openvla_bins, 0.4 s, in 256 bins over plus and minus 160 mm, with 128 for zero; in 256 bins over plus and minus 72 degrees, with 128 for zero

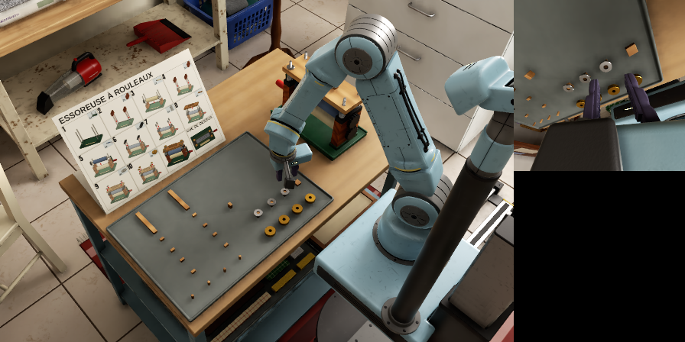R 66 13 1379, -1 62 78, 93 -28 23, 33. Base. Camera 1168, 0 -62 -78

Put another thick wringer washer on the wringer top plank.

127 147 142 128 128 128 118 128 128 128
